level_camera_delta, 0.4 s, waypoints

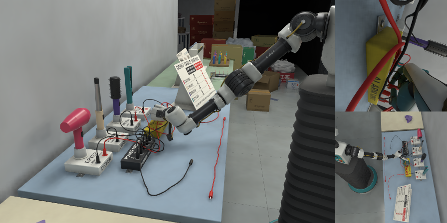R -30 524 1359, 19 37 91, -97 -5 23, 0, tips 10 38 105, 18 56 109, 6 45 62, -10 43 56, -22 42 51. Base. Camera 1379, 0 34 94, 100 0 0

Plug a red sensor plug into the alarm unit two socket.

R504509495500499499500t511522485i506475481m500499500r500500500l500500500 B500500500
